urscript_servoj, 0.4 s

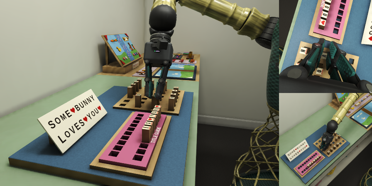R joints 116 24 64 106 -75 -45 11, 723 113 849, 18 38 -90, 90 -43 0, 15. Torso joints 460. Camera 866 703 1036, -16 -94 -30, -99 16 1
servoj([2.0282, 0.4174, 1.1146, 1.8540, -1.3151, -0.7927, 0.1985])
rq_move(221)
set_torso([0.460])

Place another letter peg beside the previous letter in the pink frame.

servoj([2.0487, 0.3479, 1.1971, 1.7465, -1.2187, -0.8850, 0.1601])
rq_move(236)
